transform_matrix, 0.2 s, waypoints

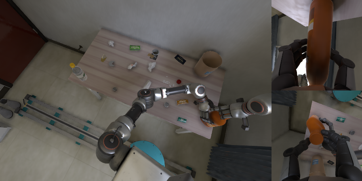R 562 -169 248, 0 1 -100, -54 84 1, 30, tips 0 -24 144, 23 20 146, 0 24 146, -23 77 145. L 555 -166 111, -28 -83 -48, 95 -32 0, 54, tips 0 39 145, 23 -31 146, 0 -32 146, -23 -32 146. Base. Camera 167 184 1005, 28 20 -94, 56 -83 -1
right matrix: -0.843 -0.539 -0.003 0.562 -0.539 0.843 0.005 -0.169 0.000 0.006 -1.000 0.248; gripper: 0.030; thumb: 0.000 -0.024 0.144; index: 0.023 0.020 0.146; middle: 0.000 0.024 0.146; ring: -0.023 0.077 0.145
left matrix: 0.155 0.946 -0.285 0.555 0.455 -0.324 -0.829 -0.166 -0.877 -0.001 -0.481 0.111; gripper: 0.054; thumb: 0.000 0.039 0.145; index: 0.023 -0.031 0.146; middle: 0.000 -0.032 0.146; ring: -0.023 -0.032 0.146
base: 0.000 0.000 0.000

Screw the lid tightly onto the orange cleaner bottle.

right matrix: -0.852 -0.524 0.008 0.561 -0.524 0.852 0.000 -0.169 -0.007 -0.004 -1.000 0.248; gripper: 0.036; thumb: 0.000 -0.027 0.144; index: 0.023 0.024 0.146; middle: 0.000 0.026 0.147; ring: -0.023 0.077 0.146
left matrix: 0.143 0.953 -0.268 0.555 0.459 -0.304 -0.835 -0.166 -0.877 -0.004 -0.481 0.111; gripper: 0.060; thumb: 0.000 0.042 0.145; index: 0.023 -0.034 0.146; middle: 0.000 -0.036 0.146; ring: -0.023 -0.036 0.147
base: 0.000 0.001 0.000
